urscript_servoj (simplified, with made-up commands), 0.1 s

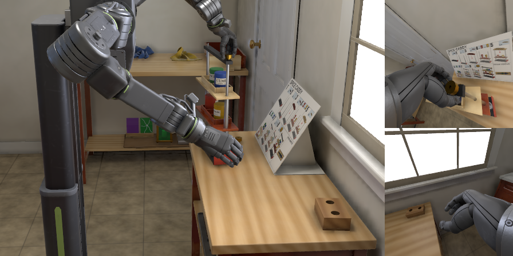R joints 75 102 -124 136 -25 -34 161, 371 -330 303, 46 54 -71, 76 -64 0, 24, tips 13 21 104, 18 58 106, 3 58 105, -11 58 103, -23 60 91. L joints 133 61 -141 130 61 -81 114, 453 309 422, 1 0 -100, -71 -70 -1, 37, tips 13 -14 105, 18 -64 106, 3 -64 105, -10 -64 102, -23 -66 91. Torso joints 923. Base. Camera 162 -1547 796, 8 94 -33, 100 -9 1
right: servoj([1.3114, 1.7742, -2.1652, 2.3686, -0.4312, -0.6004, 2.8027])
right: rq_move(179)
right: set_thumb([0.013, 0.021, 0.104])
right: set_index([0.018, 0.058, 0.106])
right: set_middle([0.003, 0.058, 0.105])
right: set_ring([-0.011, 0.058, 0.103])
right: set_little([-0.023, 0.060, 0.091])
left: servoj([2.3265, 1.0590, -2.4633, 2.2736, 1.0689, -1.4109, 1.9811])
left: rq_move(137)
left: set_thumb([0.013, -0.014, 0.105])
left: set_index([0.018, -0.064, 0.106])
left: set_middle([0.003, -0.064, 0.105])
left: set_ring([-0.010, -0.064, 0.102])
left: set_little([-0.023, -0.066, 0.091])
set_torso([0.923])
set_base([0.000, 0.000, 0.0000])

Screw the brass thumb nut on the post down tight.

right: set_index([0.018, 0.058, 0.105])
right: set_middle([0.003, 0.057, 0.105])
right: set_little([-0.023, 0.059, 0.091])
left: servoj([2.3265, 1.0600, -2.4631, 2.2738, 1.0686, -1.4104, 1.9797])
left: rq_move(171)
left: set_thumb([0.013, -0.019, 0.105])
left: set_index([0.018, -0.058, 0.106])
left: set_middle([0.003, -0.059, 0.105])
left: set_ring([-0.010, -0.059, 0.102])
left: set_little([-0.023, -0.060, 0.091])
